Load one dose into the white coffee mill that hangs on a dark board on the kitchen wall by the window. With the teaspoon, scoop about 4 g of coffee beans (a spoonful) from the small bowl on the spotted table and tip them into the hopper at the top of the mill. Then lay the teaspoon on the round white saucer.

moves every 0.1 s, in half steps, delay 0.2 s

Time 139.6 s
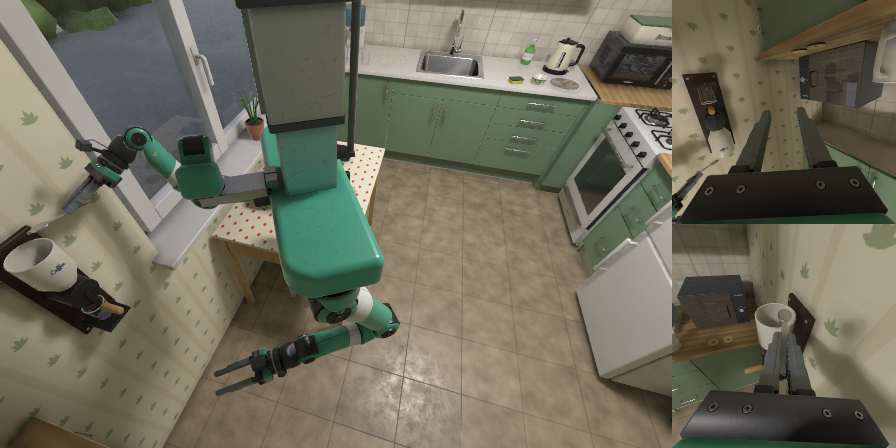C547 R329634390441538429423500564008e398659435 L419719310406510468532500405038e535713351

B469443471
B467439469
B465436468
B464434467
B463434466
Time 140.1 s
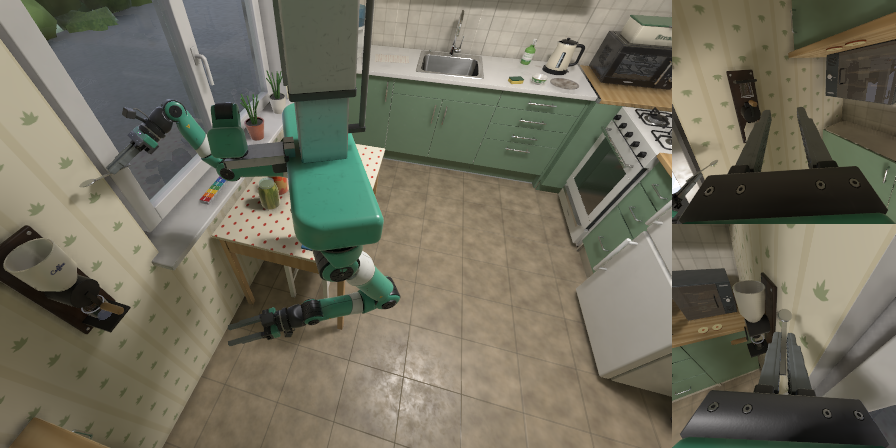C547 R338634433435538434429500570008e411659471 L421719344403510477523500403038e540713374

B463434466
B464436467
B467438469
B469443471
B472448474
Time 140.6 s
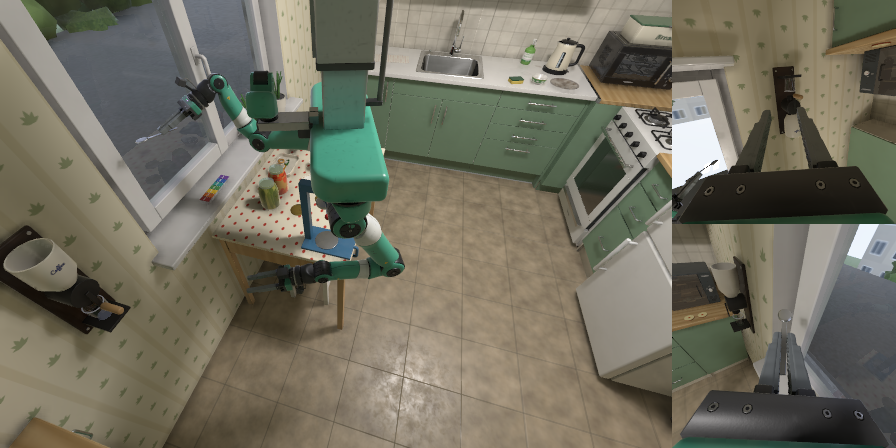C547 R353634480429538442437500577008e432659515 L426719383401510487513500401038e549713404

B475454477
B479461480
B483469484
B488478488
B494489493
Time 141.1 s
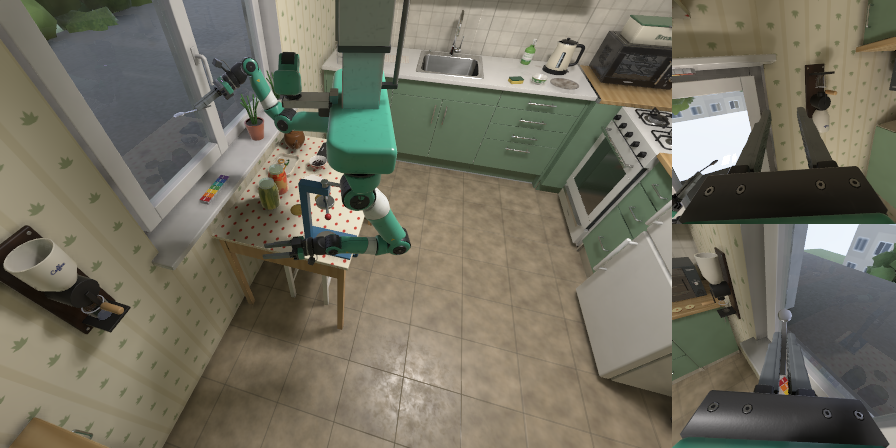C547 R372634524423539449445500583008e451659546 L435719421401510497503500400038e558713426

hold
hold
hold
hold
hold
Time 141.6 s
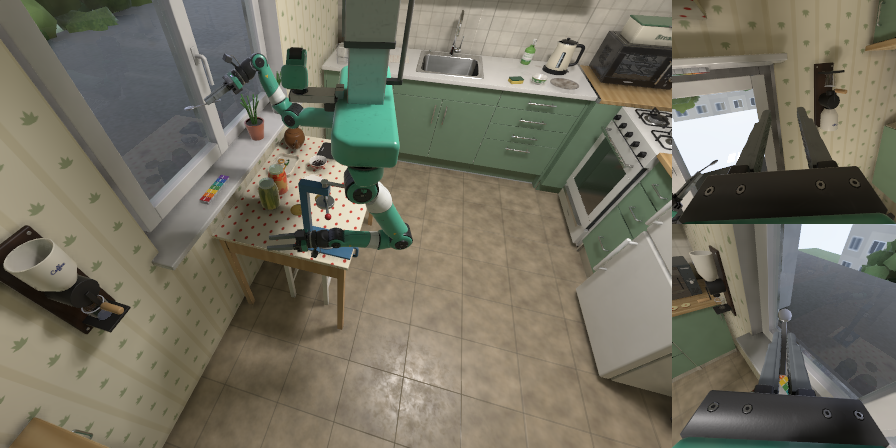C547 R377634532422538451447500585008e457659553 L437719427401510499501500400038e560713430

hold
R505510511500502500500
R513524523499506498500
R527546544501512496500
R542568565500518494500
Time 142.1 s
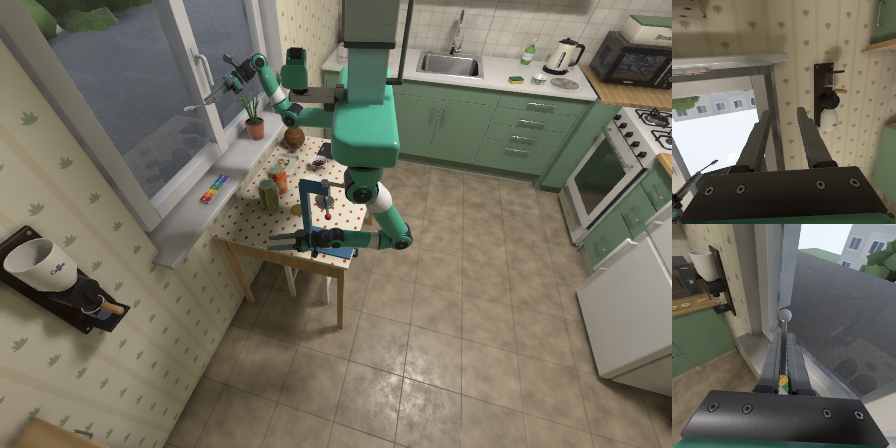C547 R377634533422539451447500585008e457659553 L437719428401510499501500400038e560713430

R559596589502524491500
R573618608502528491500
R587636623501532489500
R598646630501536487500
R607650634501536487500
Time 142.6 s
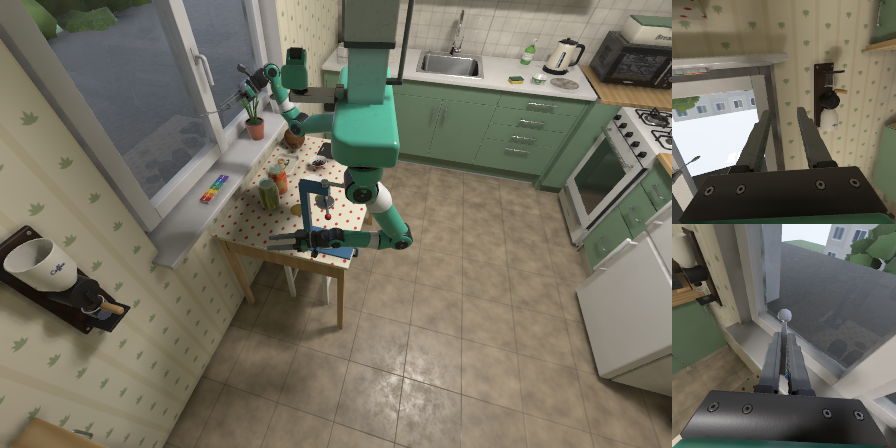C547 R386649547418542462459501591008e462673559 L437719428401510499501500400038e560713430

R615652631501538487500
R621650630502538487500
R625650624502538485500
R631650621502538485500
R636652617500538485500
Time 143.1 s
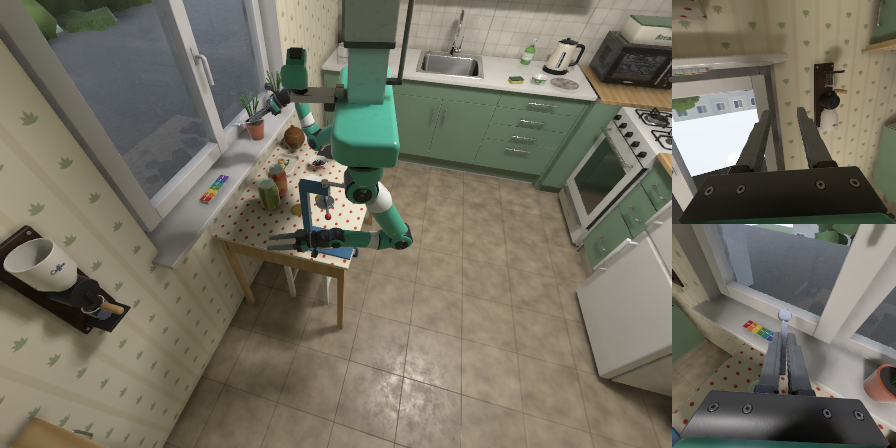C547 R404674569414547480479503598008e481696565 L437719428401510499501500400038e560713430

R640652611500538485500
R643652607500538485500
R645650600500538485500
R649650597500538485500
R653650589500538485500
